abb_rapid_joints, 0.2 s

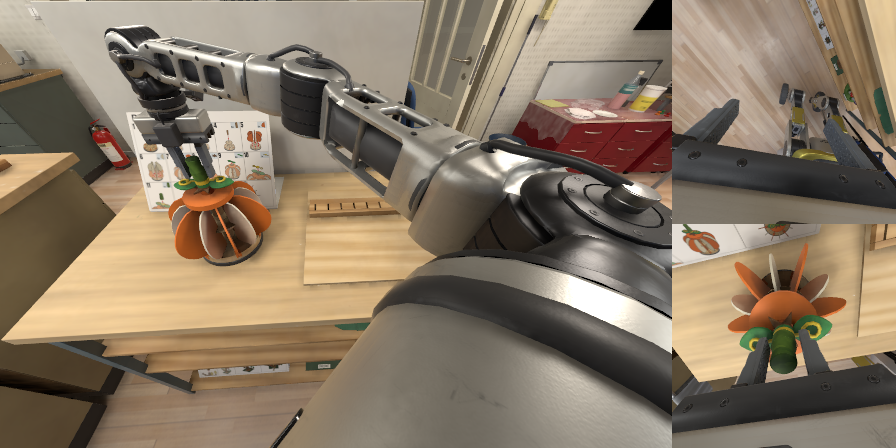R joints 95 16 -85 42 -91 97 70, 605 -176 236, 0 0 -100, -69 -73 0, 39. L joints 112 71 -82 134 -64 105 -113, 280 250 302, 0 0 -100, 0 -100 0, 110. Torso joints 447. Base. Head -48 45. Camera 95 -60 503, 47 -52 -71, -74 -67 0
T_ROB_R: MoveAbsJ [94.9,16.2,-85.1,42.5,-91.3,97.4,69.8], vmax, fine, tool0;
T_ROB_R: g_MoveTo 38.5;
T_ROB_L: MoveAbsJ [112.3,70.9,-82.1,134.1,-63.9,105.1,-112.7], vmax, fine, tool0;
T_ROB_L: g_MoveTo 110.0;
Set_torso [447.2];
Set_base [0.0,0.0,0.0];
Set_head [-47.9,45.1];

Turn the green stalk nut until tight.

T_ROB_R: MoveAbsJ [94.9,16.1,-85.2,42.2,-91.1,97.5,43.6], vmax, fine, tool0;
